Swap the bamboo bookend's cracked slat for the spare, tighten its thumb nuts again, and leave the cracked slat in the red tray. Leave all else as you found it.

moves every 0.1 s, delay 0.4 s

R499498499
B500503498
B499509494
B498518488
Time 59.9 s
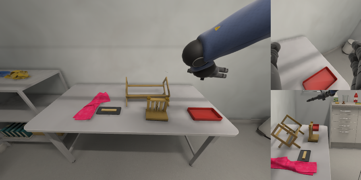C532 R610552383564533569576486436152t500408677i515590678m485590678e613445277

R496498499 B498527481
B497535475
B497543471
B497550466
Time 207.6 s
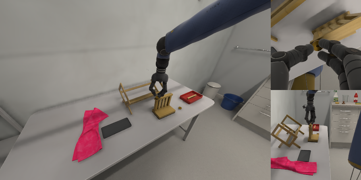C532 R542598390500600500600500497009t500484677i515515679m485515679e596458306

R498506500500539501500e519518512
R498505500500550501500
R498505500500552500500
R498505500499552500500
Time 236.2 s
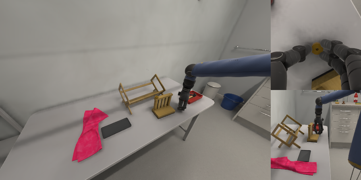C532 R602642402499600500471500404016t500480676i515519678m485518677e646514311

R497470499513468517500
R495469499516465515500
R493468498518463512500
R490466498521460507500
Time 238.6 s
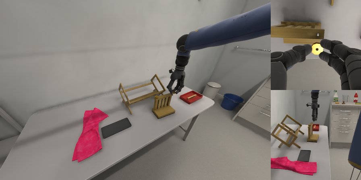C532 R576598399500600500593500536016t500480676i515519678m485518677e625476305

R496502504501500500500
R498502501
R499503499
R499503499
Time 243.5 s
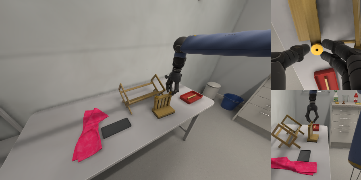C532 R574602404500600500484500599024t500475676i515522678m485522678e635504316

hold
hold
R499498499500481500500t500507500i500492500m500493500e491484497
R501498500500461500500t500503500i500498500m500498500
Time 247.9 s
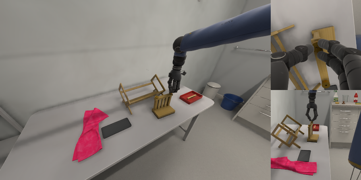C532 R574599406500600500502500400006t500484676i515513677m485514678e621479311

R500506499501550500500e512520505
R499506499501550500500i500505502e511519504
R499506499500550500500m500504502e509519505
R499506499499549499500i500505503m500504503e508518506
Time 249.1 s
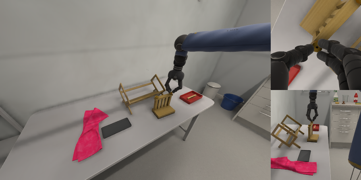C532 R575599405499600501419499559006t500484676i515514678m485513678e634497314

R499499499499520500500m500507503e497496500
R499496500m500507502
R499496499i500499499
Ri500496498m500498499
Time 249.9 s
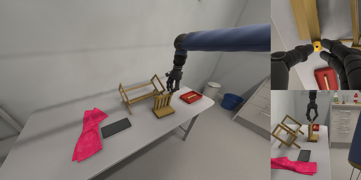C532 R574598404500600500484500599012t500484676i515519680m485520680e634499314

R499497499501461499500
R500497499501455499500e493487497
R501499501500452500500
R500499501500451500500e491489499
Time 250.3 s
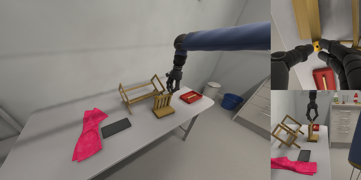C532 R574599404500600500474500597008t500484676i515515678m485515678e633496314

R500499500500452500500
R499498500500452500500
R499499501500455500500
R499499501501458499500
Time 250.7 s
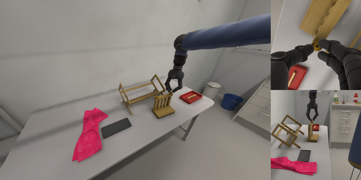C532 R575598405500600500418500558008t500484676i515514678m485515678e629489312

R498498501501457500500
R498498500500454500500
R498499500500452500500
R498499500501450499500e486486498
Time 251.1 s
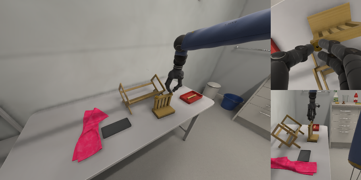C532 R575598405500600500400500491008t500484676i515514678m485515678e625484311

R498498500501449499500
R497497500500450500500
R497498500500449500500e484486498
R498499500501449500500
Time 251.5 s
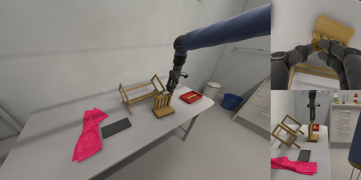C532 R575598406500600500431500428008t500484676i515514678m485515678e622479310

R497498499501449500500
R498499498500449500500e482486498
R497498498500449500500
R497498498501450500500
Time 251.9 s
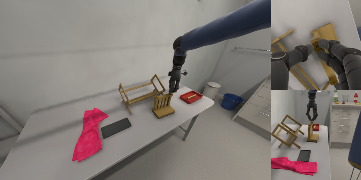C532 R574598406500600500503500400008t500484676i515514678m485515678e614471308

R498499498501452500500
R499499498500454500500e488495500
R498498498500454500500e495499501
R499499498501454500500e501502501
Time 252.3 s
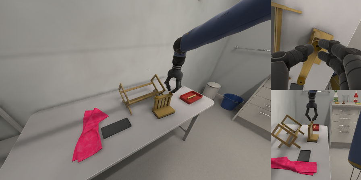C532 R573598406500600500572500431008t500484676i515514678m485515678e606464307

R500502498501466500500e505506504
R499507499500485500500e508511508
R498508500500510500500e518519510
R498505500500535500500e524524510
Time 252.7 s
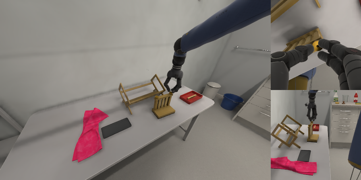C532 R573598405500600500600500496008t500484676i515514678m485515678e601460305

R499504500499548500500i500502502
R499504500499552501500
R498503500499552501500i500506503m500498499
R499503499499552500500i500508504e516521509
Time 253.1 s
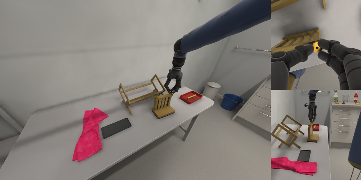C532 R574600406500600501600500503007t500484676i515512676m485516678e605463306

R499503499499552500500i500509505m500496499
R499503499500552501500i500511505m500496499e515521508
R499503499500552501500i500511505m500495499
R499503499499552501500i500513506
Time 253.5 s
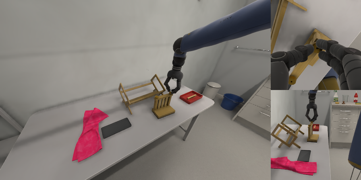C532 R574600406500600501574500432006t500484676i515509675m485517679e614472309

R499504499499550501500i500514506m500495498e512520508
R499504499500550500500i500514506m500495498e511518506
R499504499500550500500i500515506m500494498e512520506
R500504499500550501500i500516507e513521506
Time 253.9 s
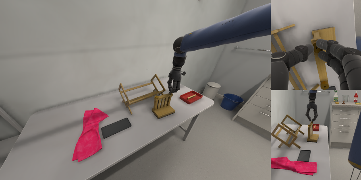C532 R574600406500600501505501400006t500484676i515509676m485516679e621478310

R500504499500550501500i500517507m500494498e513520505
R500505498500550501500i500517506e511519505
R499505498500550500500i500518506m500494497
R499505497500550500500
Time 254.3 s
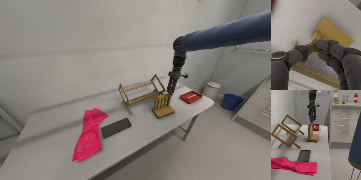C532 R575600406501600500435501424006t500484676i515511676m485516679e625485312

R499505497500549500500i500519506m500494497e509517504
R499505497500549500500e507515504
R498505497500549500500i500519506e507517505
R498505497500549500500e506518506
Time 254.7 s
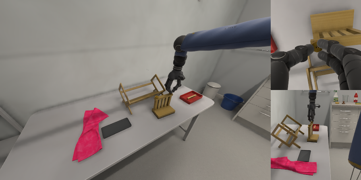C532 R575600406500600500401500488006t500484676i515512677m485515678e630491313

R497505497499548500500i500519507m500494498e505517506
R497505498499546500500i500519507e503515506
R497505498499545499500i500520507m500493498e501510505
R497503498499538499500e498502503
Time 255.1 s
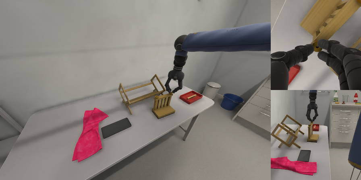C532 R575600405499600501419499558007t500484676i515513677m485515678e633497314

R497499499500521499500m500493497e496494500
R497496499
R498497499i500514504m500500499
Ri500490496m500504502
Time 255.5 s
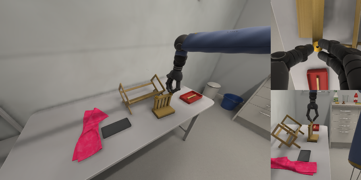C532 R574600405500600500473500596007t500484676i515514678m485515679e635501315

R499497499i500484494m500505502
Re498499501
Ri500493498
hold
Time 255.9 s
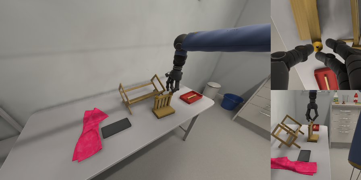C532 R574599404500600500484500599013t500484676i515531684m485510676e634499314

R499499500500493500500e495492499
R499499500500476500500e490481496
R499497500500461500500
R500497500500455500500e493487497
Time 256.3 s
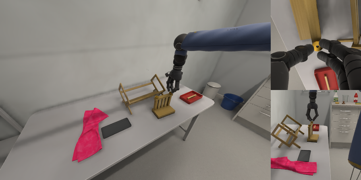C532 R574599404500600500484500599007t500484676i515515678m485514678e634498314

R501499500500453500500
R500499500501453500500e492489498
R499500500501453500500
R499498500500453500500
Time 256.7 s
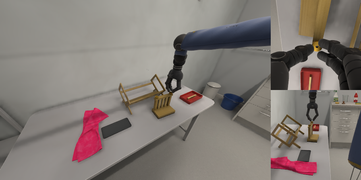C532 R574598405500600500445500583007t500484676i515515678m485514678e630491313

R499498501500455499500
R499499501501458499500
R498498500500457500500
R498498500500454500500
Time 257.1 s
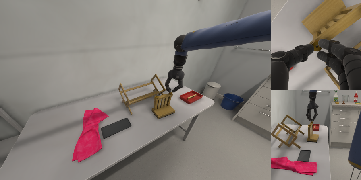C532 R575598405500600500403500526007t500484676i515515678m485514678e627485311

R498499501501451500500
R498499501501450500500e487487499
R498498500500450500500
R497498500500450499500
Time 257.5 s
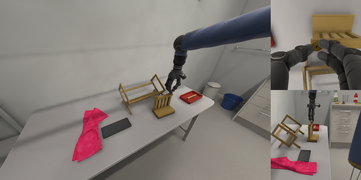C532 R575598405500600500409500460007t500484676i515514678m485514678e623481310

R498499500501450500500e484487498
R498499499501449500500
R498497498501448500500
R497498499500448500500
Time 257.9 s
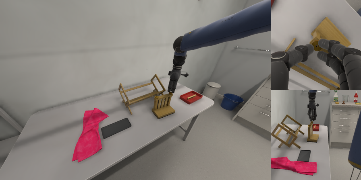C532 R574599406500600499462499407007t500484676i515514678m485514678e618475309

R497499499500448500500e478486499
R498499498501450500500
R498497497501452500500
R499498498500454500500e492497500
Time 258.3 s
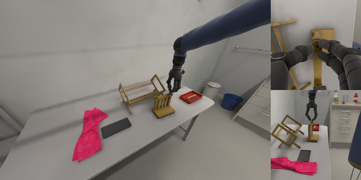C532 R574598406500600500539500408007t500484676i515514678m485514678e610467307

R499499499500454500500e500502502
R499500499500456500500e503504503
R499503498501472500500e506507504
R498508498501493500500e512514507
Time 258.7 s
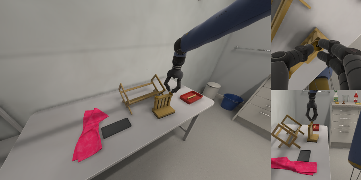C532 R573598405500600500592500460007t500484676i515514678m485514678e601461306

R499507499500518500500e521521510
R498505500499539500500
R499505500499550501500m500501501
R498505500500553501500i500502501
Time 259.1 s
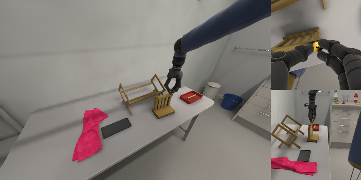C532 R573599405500600500599500510007t500484676i515514678m485514678e602461306

R498505500500553500500i500503501
R498505500499553501500e516522509
R499505500499552501500i500503502m500502502e516521508
R499505500500551500500i500503502e516522508
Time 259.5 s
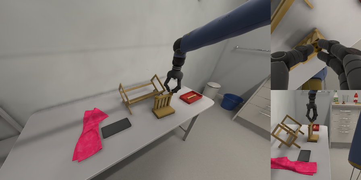C532 R574600406500600500589500454006t500484676i515513677m485514677e610468308

R499505500500551500500e516522507
R499505500500551501500i500504502m500502502e516522506
R499505499500551500500m500502502e515521506
R500505499500550500500e514520506
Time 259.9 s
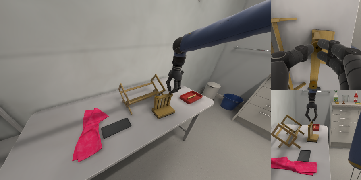C532 R574600406500600500530500405006t500484676i515513677m485514677e617475310

R500505499500549500500e513520505
R499506498500549500500i500504502m500503502e512520505
R499506498500549500500e511519505
R499505499500549499500e510518505
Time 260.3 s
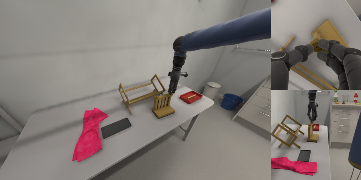C532 R574600406500600500456500410006t500484676i515514677m485513678e623483312

R499505498500549499500i500505503m500505503e509519506
R499505498500549500500e509518505
R499506498499550500500e507517505
R499506498499549500500i500506503m500506503e505516506
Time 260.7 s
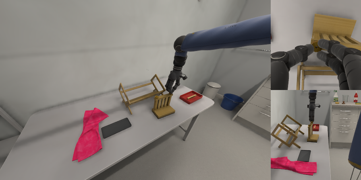C532 R575600406499600500407499463006t500484676i515513677m485513678e629489313

R498506498499549499500
R498506498499549499500
R498506498499548500500i500507502m500506502e504516506
R498506499499546500500e503514505
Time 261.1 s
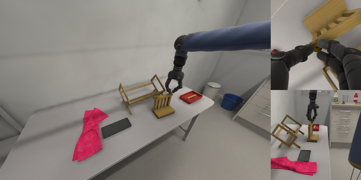C532 R575600405499600500407499536006t500484676i515513678m485513678e632495314

R498506499499542500500m500507502e500508505
R498501499499527500500e496496501
R499496499499511499500i500508503m500507503e494490499
R499495499e495493500
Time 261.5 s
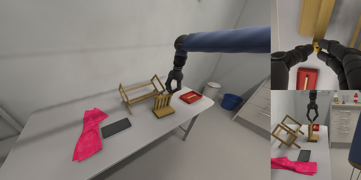C532 R574600405499600501453499588006t500484676i515513678m485514678e635500315

Ri500498499m500502501
R499497499500500500500i500495498m500496498
R499498499i500495498m500495498
R498498499500498500500i500497499
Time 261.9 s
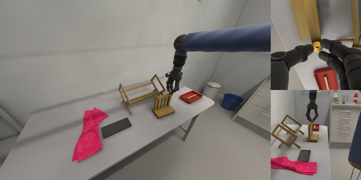C532 R574599404500600500484500599012t500484676i515520680m485519680e634498314

R499499499500483500500e491484497
R500499500500466500500e488477495
R499497500500458500500e494490498
R500498500500457500500
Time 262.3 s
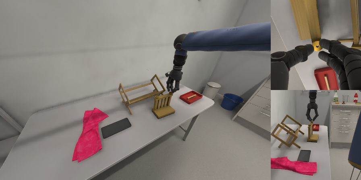C532 R574599404500600500484500599009t500484676i515516678m485516679e633497314

R501499500501458500500
R500498500501457500500
R499499500500454500500e491490499
R498499501500452499500
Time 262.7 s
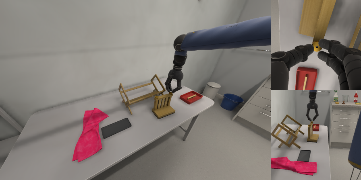C532 R574599405500600500437500578008t500484676i515515678m485515678e630491313

R499498501501451499500
R499499501501451500500e490488498
R499499500500450500500
R498498500500450500500
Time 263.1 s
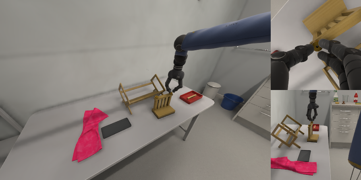C532 R575599405500600500402500521008t500484676i515515678m485515678e628486311

R497498501501451500500e487487499
R498498500501451500500
R498498499500450500500
R498499500500450500500e484487499
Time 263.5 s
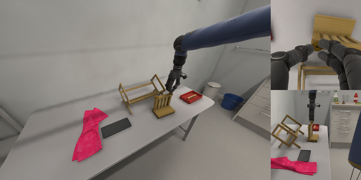C532 R575599405500600500415500447008t500484676i515515678m485515678e622480310

R497499500501450500500
R497498499501449500500
R498498499501448500500e481486498
R497498499501448500500
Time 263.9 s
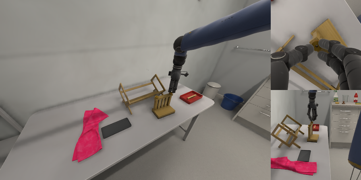C532 R574599406500600499475499403008t500484676i515515678m485515678e617474309

R497498498501449500500
R498498498501451500500
R499499498500452500500e488494500
R498499498500453500500e496500501
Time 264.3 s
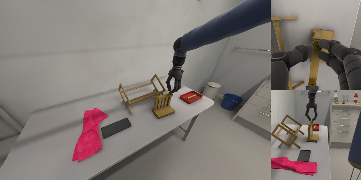C532 R574599406500600500552500414008t500484676i515515678m485515678e608466307

R499500498501455500500e502503502
R499503498501471500500e506507504
R499508499500492500500e512514508
R499507500500518500500e520521511
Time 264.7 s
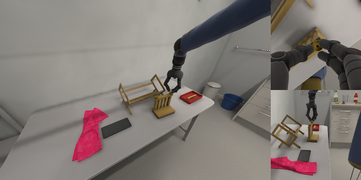C532 R573599405500600500596500473008t500484676i515515678m485515678e601461306

R498505500500539500500e523523510
R499505500499549500500
R498505501499552501500
R498505501500553501500
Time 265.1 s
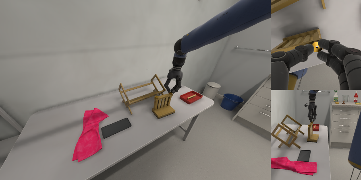C532 R574600405500600500600500503007t500484676i515514677m485514677e603462306

R499505500500552500500i500502501e518521508
R499505500500552500500i500502502m500500502e516520507
R499505500500551500500i500503502m500501502e517522507
R500505500500551501500i500503502e517522507
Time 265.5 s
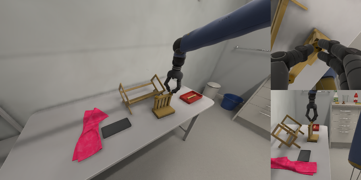C532 R574600406500600500576500435007t500484676i515513677m485515677e612470309

R500505500500551500500e516521506
R500506499500550500500e514521506
R500506499500551500500e514521505
R500506499500551500500i500504502m500502502e513521506
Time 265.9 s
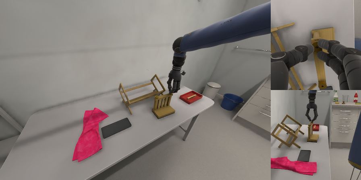C532 R574600406500600500509500400006t500484676i515513678m485514678e619477311

R500506499500550500500e512520506
R500506499500549499500e511519505
R500506498500549499500i500505502e510519505
R499506498500549499500m500503502e509518505
